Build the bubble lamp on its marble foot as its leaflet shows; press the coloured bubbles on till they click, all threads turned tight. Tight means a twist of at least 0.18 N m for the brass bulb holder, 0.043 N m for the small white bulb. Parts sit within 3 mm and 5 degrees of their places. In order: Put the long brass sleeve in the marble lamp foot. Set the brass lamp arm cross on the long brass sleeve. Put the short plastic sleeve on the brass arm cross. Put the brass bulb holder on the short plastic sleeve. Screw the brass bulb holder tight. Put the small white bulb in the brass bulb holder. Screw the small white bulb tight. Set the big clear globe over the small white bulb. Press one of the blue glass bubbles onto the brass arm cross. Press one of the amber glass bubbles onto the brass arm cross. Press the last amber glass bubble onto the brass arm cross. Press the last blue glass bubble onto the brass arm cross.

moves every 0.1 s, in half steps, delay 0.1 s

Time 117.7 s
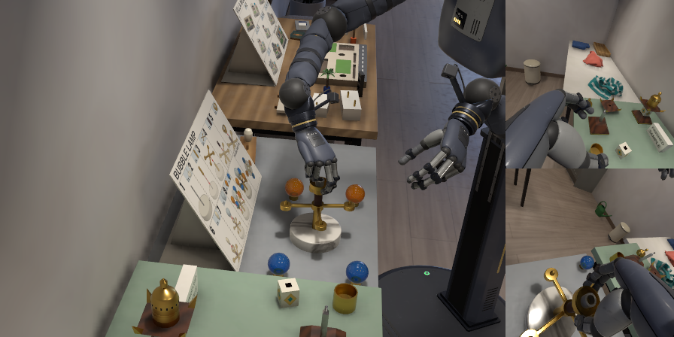C533 R548721586500600499548499413040t515518624i524573625m506573625r490540558l479540552e557657680 L584675531423563492494504600064t515493625i524414625m506414625r490460566l479461560e683697567

R500498500500546500500
R500498500498546499500
R500498500498546499500r500502499l500501499
R502498501500546500500
R502500501501546498500
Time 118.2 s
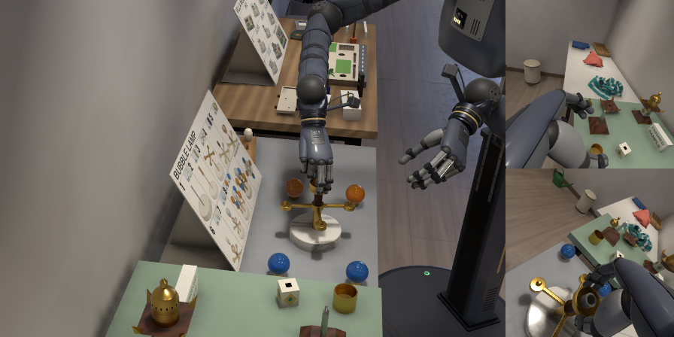C533 R548721586500600499507499400040t515518624i524573625m506573625r490542556l478541551e554656688 L585675531423563492494504600064t515493625i524414625m506414625r490460566l479461560e683697567

R502500501501546498500e501504506
R502500501500546500500
R502500501500542500500
R502498501500524500500
hold
